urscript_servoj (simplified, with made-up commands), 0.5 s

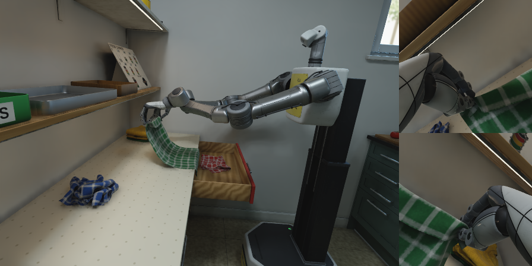R joints 55 29 -46 66 11 -51 58, 900 -207 1009, 37 -3 -93, 93 -7 37, 0, tips 18 46 133, 25 57 136, 7 56 135, -11 51 131. L joints 64 18 -52 57 12 -53 60, 913 67 1041, 37 0 -93, -93 0 -37, 0, tips 18 -45 134, 25 -57 136, 7 -57 136, -11 -51 131. Torso joints 800. Base. Camera 597 1216 1313, 2 -96 -26, -100 -4 7
right: servoj([0.9556, 0.5086, -0.8087, 1.1538, 0.1909, -0.8868, 1.0088])
right: rq_move(255)
right: set_thumb([0.018, 0.046, 0.133])
right: set_index([0.025, 0.057, 0.136])
right: set_middle([0.007, 0.056, 0.135])
right: set_ring([-0.011, 0.051, 0.131])
left: servoj([1.1240, 0.3121, -0.9000, 0.9975, 0.2014, -0.9234, 1.0487])
left: rq_move(255)
left: set_thumb([0.018, -0.045, 0.134])
left: set_index([0.025, -0.057, 0.136])
left: set_middle([0.007, -0.057, 0.136])
left: set_ring([-0.011, -0.051, 0.131])
set_torso([0.800])
set_base([0.000, 0.000, 0.0000])

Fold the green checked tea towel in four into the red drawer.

right: servoj([0.9579, 0.5190, -0.8310, 1.1755, 0.2876, -0.9453, 0.9774])
right: set_thumb([0.022, 0.079, 0.115])
right: set_index([0.020, 0.034, 0.124])
right: set_middle([0.005, 0.045, 0.130])
left: servoj([1.0830, 0.3376, -0.8827, 1.1131, 0.2602, -1.0366, 1.0123])
left: set_thumb([0.019, -0.054, 0.131])
left: set_index([0.024, -0.051, 0.133])
left: set_middle([0.007, -0.054, 0.134])
